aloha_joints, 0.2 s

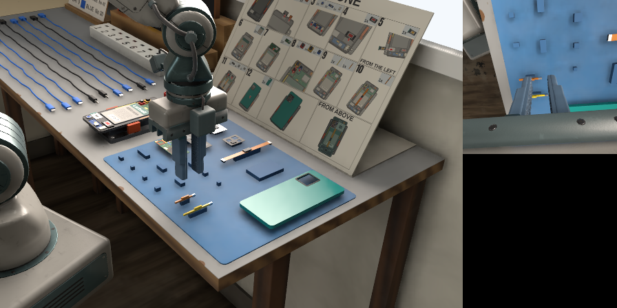R joints 35 -6 -13 135 -1 51 60, 254 -226 56, 1 0 -100, 95 -30 1, 20. Torso joints 389. Camera -329 -668 509, 73 46 -50, 55 -84 3
[0.614, -0.102, -0.235, 2.348, -0.026, 0.888, 1.042, 0.18, 0.389]

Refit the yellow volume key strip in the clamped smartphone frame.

[0.663, -0.065, -0.304, 2.337, -0.033, 0.859, 0.933, 0.18, 0.389]
